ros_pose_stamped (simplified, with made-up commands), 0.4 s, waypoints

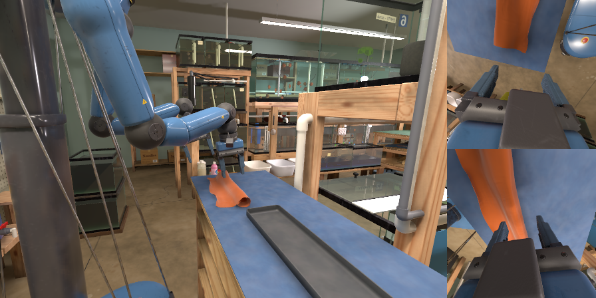R 470 25 71, 13 -1 -99, 99 -8 13, 62. L 383 206 102, 31 -3 -95, -95 8 -31, 94. Base. Camera 209 -726 314, 28 94 -19, 96 -28 0
right_pose: {position: {x: 0.4697, y: 0.0253, z: 0.0708}, orientation: {x: 0.734, y: 0.676, z: 0.044, w: 0.051}}
right_gripper: {position: 0.0620}
left_pose: {position: {x: 0.3826, y: 0.2056, z: 0.1022}, orientation: {x: -0.667, y: 0.729, z: -0.115, w: 0.105}}
left_gripper: {position: 0.0939}
base: {forward: 0.0000, left: 0.0000, turn_left: 0.000}

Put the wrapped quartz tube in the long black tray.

right_pose: {position: {x: 0.4584, y: 0.0232, z: 0.0213}, orientation: {x: 0.725, y: 0.688, z: 0.019, w: 0.019}}
left_pose: {position: {x: 0.3825, y: 0.2056, z: 0.1022}, orientation: {x: -0.667, y: 0.729, z: -0.112, w: 0.103}}
left_gripper: {position: 0.0940}
base: {forward: -0.0002, left: 0.0000, turn_left: 0.000}
